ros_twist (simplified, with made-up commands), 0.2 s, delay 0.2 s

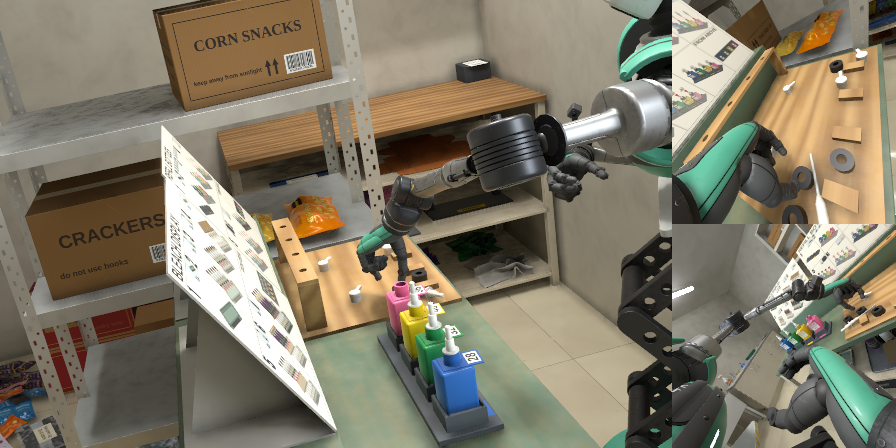R 197 -6 183, -59 80 -1, 80 59 -1, 51, tips 15 14 124, 24 80 126, 6 80 125, -10 40 66, -21 39 60. L 573 140 52, -2 -8 -100, -97 25 0, 24, tips 15 -19 124, 16 -74 125, 6 -43 74, -10 -40 66, -22 -39 59. Base. Camera 68 1492 707, 38 -86 -34, -92 -34 -17

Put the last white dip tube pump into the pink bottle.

right_twist: {linear: {x: 0.000, y: 0.000, z: 0.000}, angular: {x: 0.00, y: 0.00, z: 0.00}}
right_gripper: {position: 0.051}
right_thumb: {thumb_x: 0.000, thumb_y: 0.000, thumb_z: 0.000}
right_index: {index_x: 0.000, index_y: 0.000, index_z: 0.000}
right_middle: {middle_x: 0.000, middle_y: 0.000, middle_z: 0.000}
right_ring: {ring_x: 0.000, ring_y: 0.000, ring_z: 0.000}
right_little: {little_x: 0.000, little_y: 0.000, little_z: 0.000}
left_twist: {linear: {x: -0.110, y: 0.027, z: 0.008}, angular: {x: -0.34, y: -0.10, z: 1.35}}
left_gripper: {position: 0.018}
left_thumb: {thumb_x: 0.000, thumb_y: -0.008, thumb_z: 0.000}
left_index: {index_x: 0.000, index_y: -0.002, index_z: 0.000}
left_middle: {middle_x: 0.000, middle_y: -0.005, middle_z: -0.001}
left_ring: {ring_x: 0.000, ring_y: -0.006, ring_z: -0.001}
left_little: {little_x: 0.000, little_y: 0.000, little_z: 0.000}
cmd_vel: {linear: {x: 0.000, y: 0.000}, angular: {z: 0.00}}
